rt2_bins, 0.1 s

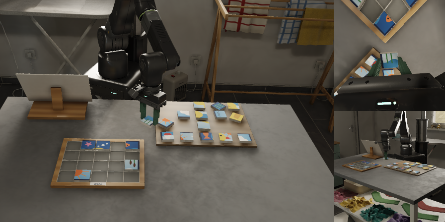R 476 350 80, 0 0 -100, -30 -95 0, 47. Base. Camera 1543 731 862, -80 -24 -55, -32 94 6

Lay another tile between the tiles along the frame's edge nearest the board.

0 149 127 127 127 128 153 156 128 128 128
